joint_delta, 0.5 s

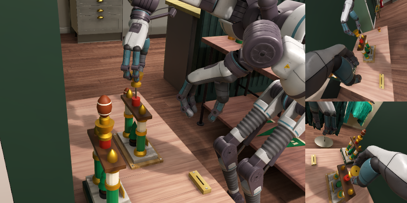R joints 140 30 -101 103 87 -52 33, 739 85 312, -1 2 -100, 71 70 1, 37, tips 21 28 153, 34 86 155, 9 86 154. L joints 86 70 -34 109 100 -80 -21, 657 361 296, 0 -1 -100, -57 82 0, 37, tips 21 -29 153, 33 -87 154, 9 -87 155. Torso joints 379. Base. Camera 1096 944 698, -39 -79 -47, -91 41 6

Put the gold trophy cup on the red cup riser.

R477500478511460527522485t502510498i499493499m500496499 L499501500500500501500501t500500500m500500500 T501 B500500500
